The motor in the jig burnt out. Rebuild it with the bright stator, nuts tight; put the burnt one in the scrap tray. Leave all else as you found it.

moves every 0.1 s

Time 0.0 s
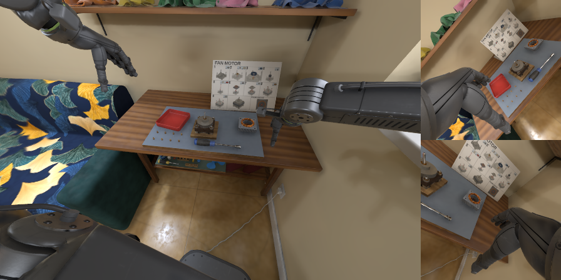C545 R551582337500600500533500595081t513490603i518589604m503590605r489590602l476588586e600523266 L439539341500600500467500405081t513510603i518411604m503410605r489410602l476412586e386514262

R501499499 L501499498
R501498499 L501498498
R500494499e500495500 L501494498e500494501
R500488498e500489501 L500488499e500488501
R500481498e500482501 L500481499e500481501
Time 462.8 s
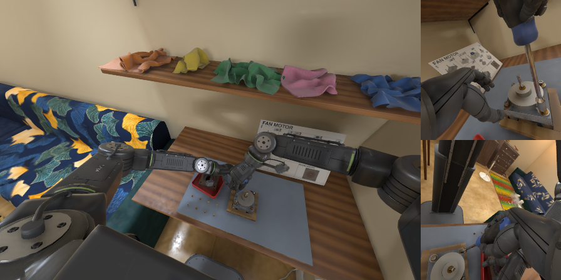C545 R526628312506600498413505452022t513520604i520554606m505555605r491536547l482535543e594562278 L526655332542589481413533464049t513492604i520430606m505430605r492466555l482467550e424590314

R500504498
R500503499500506500500
R500502499500515500500
R501502500501534500500
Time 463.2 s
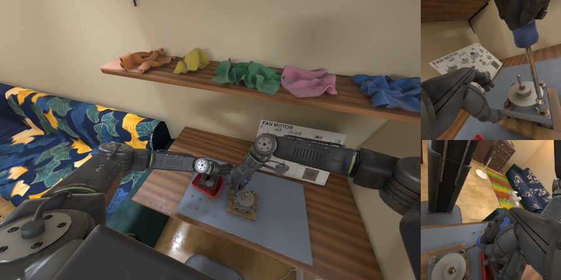C545 R526628312506600498408505460022t513520604i520554606m505555605r491536547l482535543e595563278 L526655332542589481413533464049t513492604i520430606m505430605r492466555l482467550e424590314

R501502500501554500500e524485481
R501502500501563501500
R501502500501563501500
R500502499501558502500
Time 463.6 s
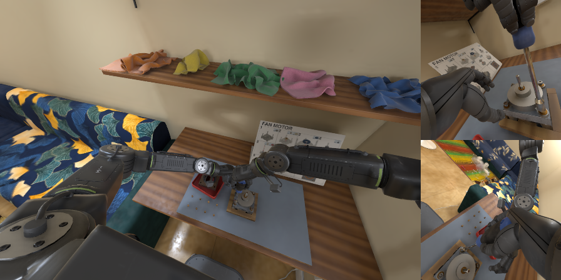C545 R526630313505600495403506525021t513521604i520554606m505555605r491536547l482535543e602557273 L526656332542589481413533464049t513492604i520430606m505430605r492466555l482467550e424592314

R499502498500557501500e511500489 Le501501501
R499502498500558501500
R500502500501562501500
R502501501502570501500
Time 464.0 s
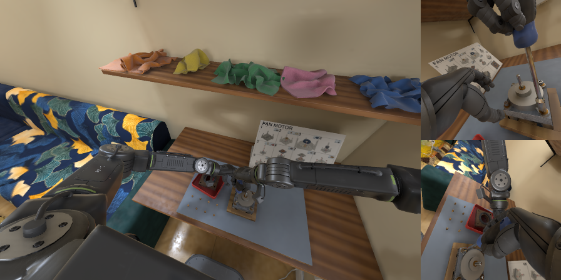C545 R526629312501600493438506578021t512521604i520554606m505556605r491536547l482535543e606559269 L526656332542589481413533464049t513492604i520430606m505430605r492466555l482467550e424591314

R502501502503571501500
R501501501503565501500
R500500501502549500500
R500497500501526500500
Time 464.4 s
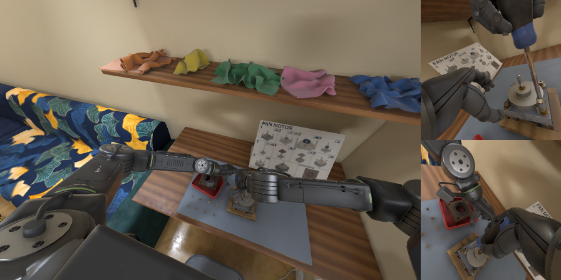C545 R526629313496600496500504600022t512521604i520554606m505555605r491536547l482535543e601572271 L526656332542589481413533464049t513492604i520430606m505430605r492466555l482467550e424591314

R500496499501505500500
R500495499501487500500e508490496
R500496498500472500500e513483492
R499497497499453499500e517475489
